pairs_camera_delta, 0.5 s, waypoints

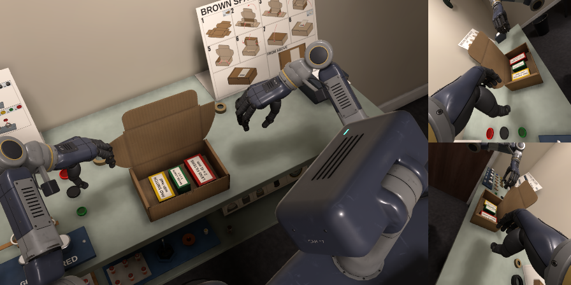R 109 -47 1100, -18 68 71, -94 8 -32, 38, tips 15 20 124, 21 74 126, 4 74 126, -13 74 122, -27 76 110. L -278 73 1007, 17 53 83, -72 65 -26, 62, tips 15 -8 124, 21 -85 125, 4 -85 125, -13 -86 122, -28 -88 109. Base. Camera 1758, -2 -65 -76

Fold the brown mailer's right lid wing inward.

R: position x=+0 y=+0 z=+0 thumb thumb_x=+0 thumb_y=+0 thumb_z=+0 middle middle_x=+0 middle_y=-1 middle_z=+0 little little_x=+0 little_y=+0 little_z=+0 | L: position x=+0 y=+0 z=+0 rotation rx=+0.0 ry=+0.0 rz=+0.0 grip=-1 thumb thumb_x=+0 thumb_y=+0 thumb_z=+0 index index_x=+0 index_y=+1 index_z=+0 middle middle_x=+0 middle_y=+0 middle_z=+0 ring ring_x=+1 ring_y=+0 ring_z=+0 little little_x=+0 little_y=+0 little_z=+0 | base forward=+4 left=-2 turn_left=+0.0
